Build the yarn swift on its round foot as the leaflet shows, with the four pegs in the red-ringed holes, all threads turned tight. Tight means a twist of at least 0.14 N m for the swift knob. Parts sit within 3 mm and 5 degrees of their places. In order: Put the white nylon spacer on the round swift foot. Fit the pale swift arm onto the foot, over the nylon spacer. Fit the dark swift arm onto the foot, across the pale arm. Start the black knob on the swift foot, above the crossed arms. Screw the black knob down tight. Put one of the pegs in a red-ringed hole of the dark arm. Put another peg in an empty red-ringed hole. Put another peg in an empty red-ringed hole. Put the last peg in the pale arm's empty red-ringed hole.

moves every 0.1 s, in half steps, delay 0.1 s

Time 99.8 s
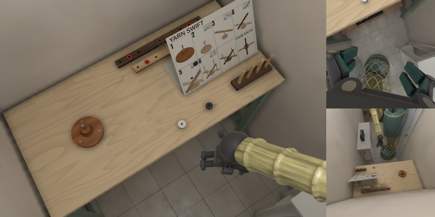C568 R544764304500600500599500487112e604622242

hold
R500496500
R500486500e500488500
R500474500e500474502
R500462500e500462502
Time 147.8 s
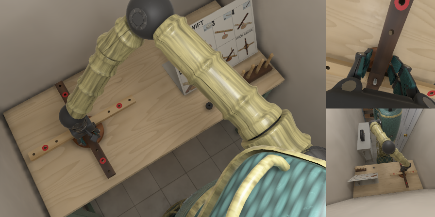C568 R418805344500600500415500447052e489655373

hold
hold
hold
R502478499
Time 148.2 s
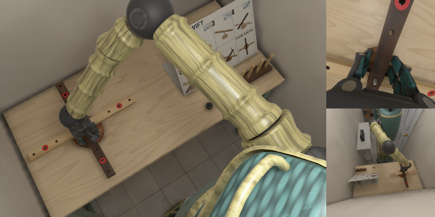C568 R418805344500600500415500447052e489655373

R507456500
R529444508
R556446516
R577462524e559450529
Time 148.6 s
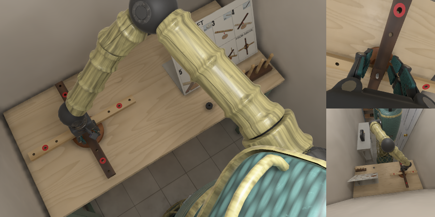C568 R421798344500600500415500447052e493647374

R592480529499498498503
R600496531
R600504531499498498500
R599510529500498500500e548476524
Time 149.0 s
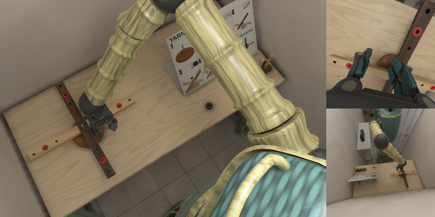C568 R440792350500600500416500446055e505637380

R599512529500498500500e547480522
R599512532501496497500e545482519
R599512532e545484519
R599510529e548484519
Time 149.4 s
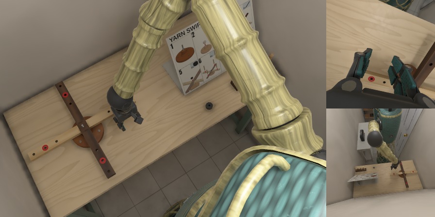C568 R462795357499600500417500444055e516632384

R599510529500498500500e548486519
R600512531e552490521
R600512531502498499503e557496525
R599512529501496497500e563500528
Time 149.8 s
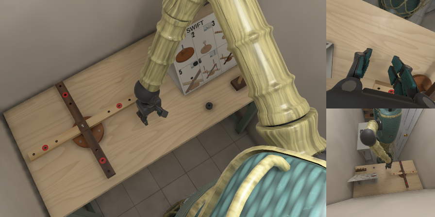C568 R484797364499600500418499443055e527629389

R598512530e571504528
R598512530e579506530
R599510529500498500500
R600510531
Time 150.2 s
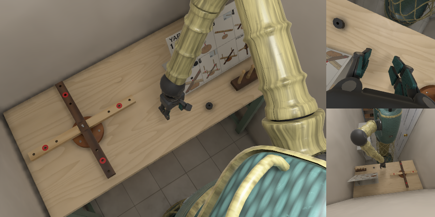C568 R506800370500600500419500442058e544630396

R601512528502498499500
R599514529501498497500e587512518
R597520528501498497500e584514515
R586528526e575524516
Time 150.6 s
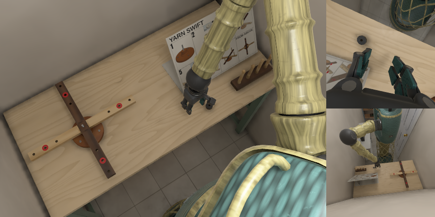C568 R528802377499600500420499440058e564632401

R573536522
R544538512
R517534504
R501520502
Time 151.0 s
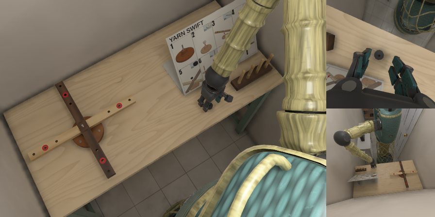C568 R544810382500600500420500440058e579639404

hold
hold
hold
R503518498
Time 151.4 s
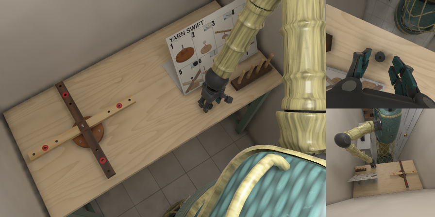C568 R544812382500600500420500440058e579642405

R506538498
R504542500
R500532500
R499516498
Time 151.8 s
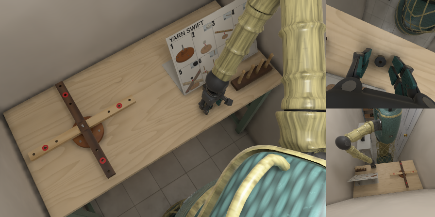C568 R545819382500600500420500440058e581649408

R499504498
hold
R500498500500500500460
R500498500500500500460
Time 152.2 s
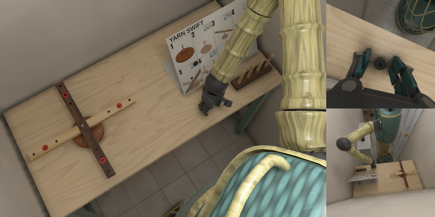C568 R545821382500600500420500440058e581652408

R499500498500500500460
R499500498500500500470
hold
hold
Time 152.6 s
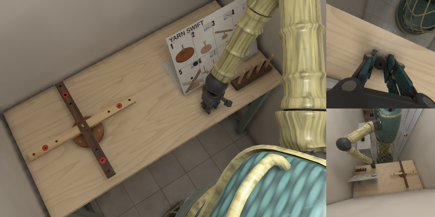C568 R545821382500600500420500440028e581651408

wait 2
R492478498
R480456494
R449450487500498500500
R420454483e423456483
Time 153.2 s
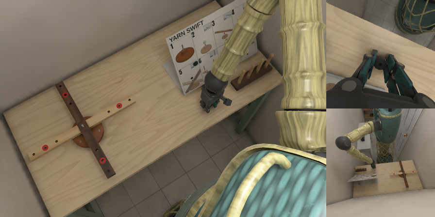C568 R543816381500600500420500440028e579647407

R402462480
R396470479500498500500
R395474477500496500500
R395476477e395472465
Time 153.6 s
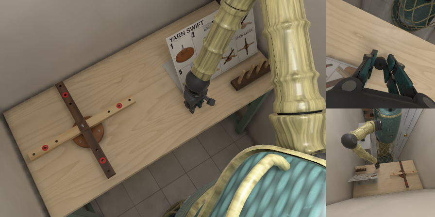C568 R523808377500600500421501439028e559638403

R395476477498496501500e401474461
R395476477e403474456
R396476479501496502500
R395478477501496502500e426484459
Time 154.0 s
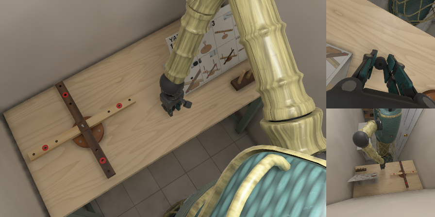C568 R500803372501600500423500437028e535632393

R395476477e447492470
R398476478498496501500e465500482
R399476479e471508488
R397478481500496500500e470512491
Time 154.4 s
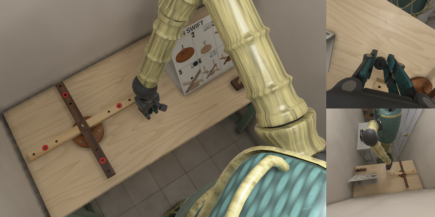C568 R477798367500600500424500434028e522630386

R396478479e469516492
R395476477501496502500e466516488
R395476477
R398478478498498501500
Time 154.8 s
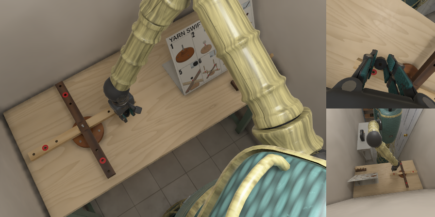C568 R454793363501600500426501432028e515633384

R396478479498496501500
R396478479
R395482477501498502500e453528478
R401488478501498502500e453532478
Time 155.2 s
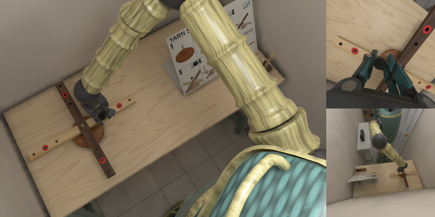C568 R431788358501600499428500431028e506638380

R417504482e454536480
R440520488e460536483
R470528493e475530490
R492526498e489520498
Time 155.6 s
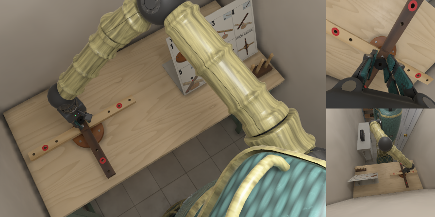C568 R413789354501600500428500430028e496646376

R500522500
R501518502
R500512500
hold
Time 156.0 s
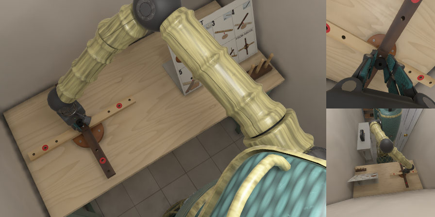C568 R412794354500600500428500430028e494650376

hold
hold
R502502499
R502506499
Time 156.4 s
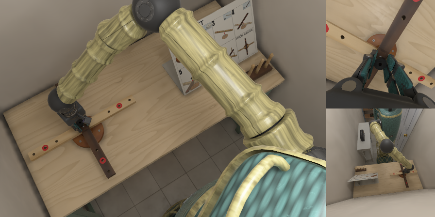C568 R412794354500600500428500430028e493650376

R502508499
R502508499
R502508499
R502510499
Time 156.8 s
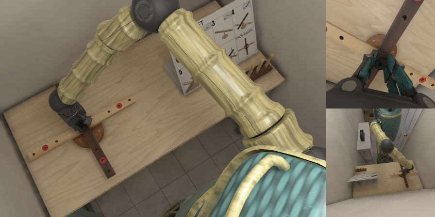C568 R412796354500600500428500430028e493651375

R499510498
R499510498
R500508500
R500508500
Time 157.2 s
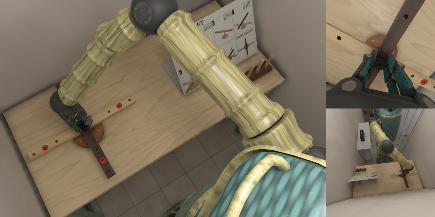C568 R412798353500600500428500430028e492653375

R500508500
R500508500
R500500500
hold
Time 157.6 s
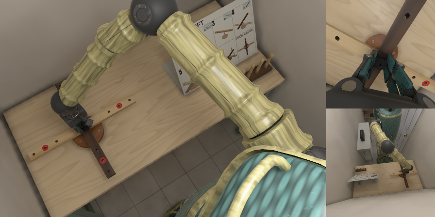C568 R412799354500600500428500430028e492654375

hold
hold
hold
hold
R500500500500542500500
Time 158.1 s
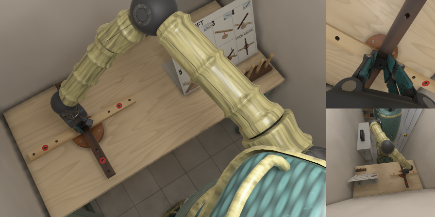C568 R412799354500600500428500430028e492653375

R499500498500586500500
R499500498500602500500
R500500500500604500500
R502500499500604500500e471470455
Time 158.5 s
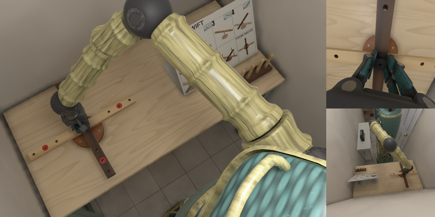C568 R412799353500600500403500474028e488649369

R502498499500602500500
R502498499500602500500
R503498498502602499500
R503498498502602499500
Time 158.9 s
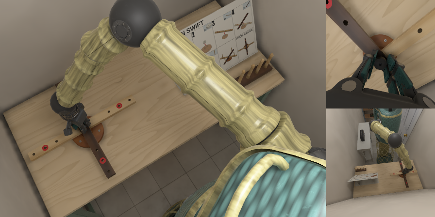C568 R412799354499600499413500550028e481643359

R505498497500604500500
R505498497500604500500
R505498497501602497500
R506498494501596497500e476490451
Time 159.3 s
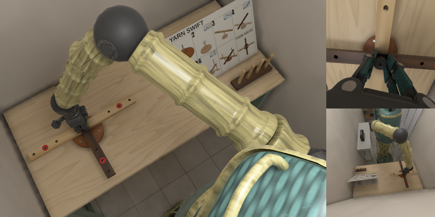C568 R412800354499600500474500597028e475639347

R506498494499592498500e487494473
R506498494499590498500e494496487
R506498494499588498500e498498494
R505498492497590499500e502500503
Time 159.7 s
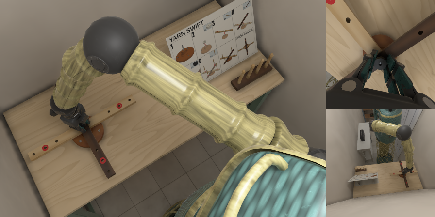C568 R412800354499600501544500590028e471637340

R505498492499590498500e502500503
R503498491497588499500e502498503
R503498491498588501500e501498502
R503498491498590501500e503500505
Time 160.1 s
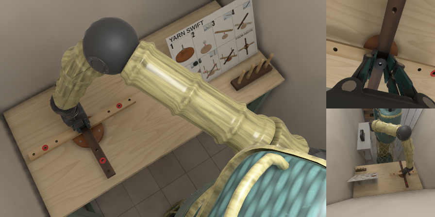C568 R412800355500600501591500542028e471637340

R502498492497590499500e505500508
R502498492497588499500e503500505
R501498490498588501500e504498507
R499498491498588501500e505500508
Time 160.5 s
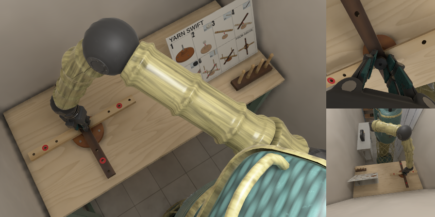C568 R412800355500600501597500475028e471637340

R499498491497578502500e501498502
R499498491497544502500e500498500
R499496491498514501500e501498502
hold
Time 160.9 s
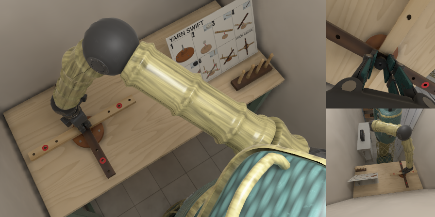C568 R412800354500600500571500430028e471637340

hold
R501498497500500500500
hold
hold
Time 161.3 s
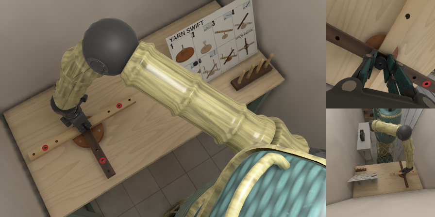C568 R412800354500600501570500428028e471637339

hold
R500500500500500500500
hold
hold
